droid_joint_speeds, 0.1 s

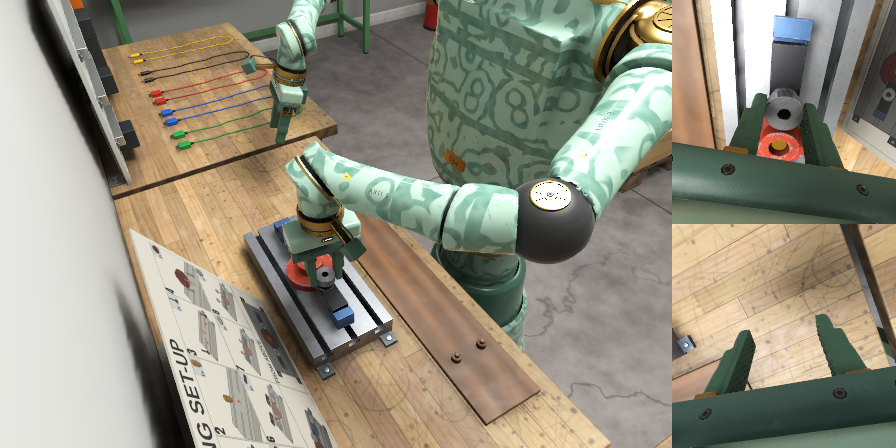R joints 53 71 -65 129 84 -97 -80, 392 -320 128, 30 -7 -95, -22 -98 0, 59. L joints 77 22 -88 85 107 -102 -4, 487 91 98, 0 0 -100, 99 -14 0, 33. Torso joints 424. Base. Camera 694 545 688, -33 -65 -69, -88 48 -3

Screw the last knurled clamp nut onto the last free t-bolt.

[0.00, 0.00, 0.00, 0.00, 0.00, -0.01, 0.01, 0.47, -0.15, 0.02, 0.22, 0.00, -0.03, -0.15, -2.05, 0.79, 0.000, 0.000, 0.000, 0.00]
